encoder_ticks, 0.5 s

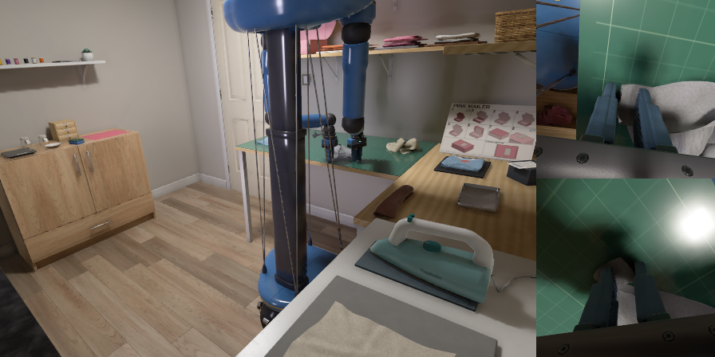R joints -22 -2 90 -2 -86 -37, 402 -92 814, 5 -2 -100, -86 51 -5, 22. L joints -33 -8 96 -1 -86 -57, 344 47 814, 4 0 -100, 100 0 4, 22. Torso joints 786. Base. Camera -1204 -838 1380, 70 62 -36, 64 -76 -6
1795,2020,3076,2027,1070,1624,22,1667,1962,3135,2034,1073,1405,22,786,0,0,2048

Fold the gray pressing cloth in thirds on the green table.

1797,2020,3071,2031,1068,1617,9,1667,1963,3131,2034,1070,1406,9,785,0,0,2048
